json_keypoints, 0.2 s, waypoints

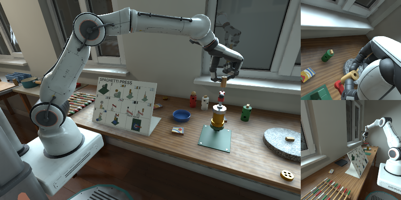R 557 -602 1094, -2 -10 -99, 56 -82 7, 8, tips 24 44 155, 26 83 157, 9 64 89, -14 61 80, -31 60 72. Base. Camera -248 -620 1397, 78 42 -46, 44 -89 -7
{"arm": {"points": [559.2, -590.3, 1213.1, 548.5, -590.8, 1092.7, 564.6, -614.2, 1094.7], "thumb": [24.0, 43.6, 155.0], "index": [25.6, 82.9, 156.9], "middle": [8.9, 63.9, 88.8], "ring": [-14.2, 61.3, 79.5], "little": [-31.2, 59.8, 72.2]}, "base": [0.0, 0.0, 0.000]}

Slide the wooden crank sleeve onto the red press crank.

{"arm": {"points": [557.8, -590.2, 1199.1, 549.5, -594.1, 1079.0, 560.8, -610.6, 1080.4], "thumb": [24.5, 52.9, 152.3], "index": [27.4, 73.2, 151.5], "middle": [8.9, 63.9, 88.7], "ring": [-14.4, 61.6, 79.2], "little": [-30.2, 59.0, 72.1]}, "base": [0.0, -0.6, 0.000]}
